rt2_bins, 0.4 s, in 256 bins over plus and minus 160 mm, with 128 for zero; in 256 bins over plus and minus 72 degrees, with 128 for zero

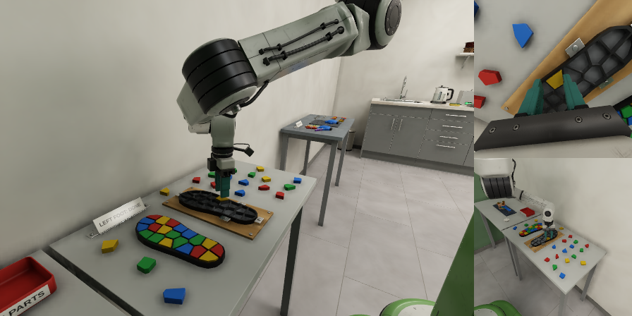R 662 10 51, 0 0 -100, -72 69 0, 38. Base. Camera 361 640 414, 35 -88 -33, -92 -38 3

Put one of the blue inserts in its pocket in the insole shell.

0 121 52 135 128 128 135 135 128 128 128
